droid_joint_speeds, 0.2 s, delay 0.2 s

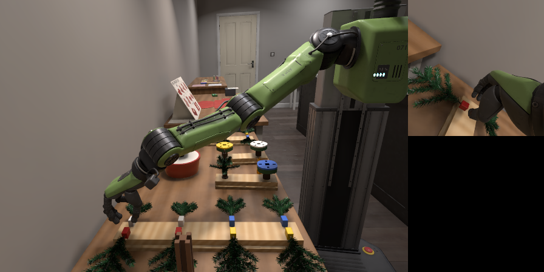R joints 38 47 41 -69 56, 474 -704 800, -7 -6 -100, 10 -99 6, 26, tips 15 26 124, 23 67 125, 6 68 125, -10 40 66. Torso joints 637. Base. Camera 899 -407 1170, -93 -18 -32, -18 98 -5

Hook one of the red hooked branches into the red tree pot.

[0.20, -0.11, -0.50, 0.47, -0.04, 0.73, 0.000, 0.000, 0.000, 0.000, 0.000, 0.000, 0.000, 0.000, 0.000, 0.000, 0.000, 0.000, 0.000, 0.000, 0.000, 0.00]
